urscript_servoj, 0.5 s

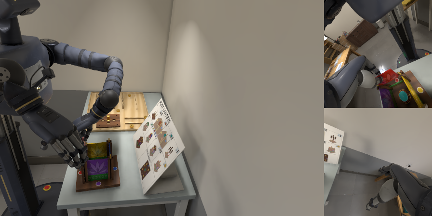R joints 94 95 -63 127 82 -89 45, 400 -421 417, 0 0 -100, 97 -26 0, 96, tips 15 -12 123, 21 106 124, 4 106 125, -13 107 122, -28 104 102. L joints 84 0 -94 85 123 -77 -82, 337 -126 218, -3 -3 -100, 94 33 -4, 0, tips 16 -39 125, 17 -54 126, 7 -44 68, -10 -42 60, -21 -40 55. Torso joints 768. Base. Camera 614 -836 817, 5 87 -50, 99 1 11
servoj([1.6486, 1.6627, -1.1049, 2.2110, 1.4273, -1.5564, 0.7803]) # right
rq_move(0) # right
set_thumb([0.015, -0.012, 0.123]) # right
set_index([0.021, 0.106, 0.124]) # right
set_middle([0.004, 0.106, 0.125]) # right
set_ring([-0.013, 0.107, 0.122]) # right
set_little([-0.028, 0.104, 0.102]) # right
servoj([1.4726, 0.0059, -1.6380, 1.4817, 2.1531, -1.3381, -1.4394]) # left
rq_move(255) # left
set_thumb([0.016, -0.039, 0.125]) # left
set_index([0.017, -0.054, 0.126]) # left
set_middle([0.007, -0.044, 0.068]) # left
set_ring([-0.010, -0.042, 0.060]) # left
set_little([-0.021, -0.040, 0.055]) # left
set_torso([0.768])
set_base([0.000, 0.000, 0.0000])

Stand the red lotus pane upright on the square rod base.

servoj([1.6529, 1.6583, -1.0991, 2.2074, 1.4313, -1.5657, 0.7790]) # right
servoj([1.3941, -0.0136, -1.7258, 1.4270, 2.1041, -1.2782, -1.5089]) # left
set_thumb([0.017, -0.043, 0.124]) # left
set_index([0.017, -0.049, 0.124]) # left
set_ring([-0.011, -0.042, 0.060]) # left
set_torso([0.765])
set_base([0.000, 0.000, -0.0001])
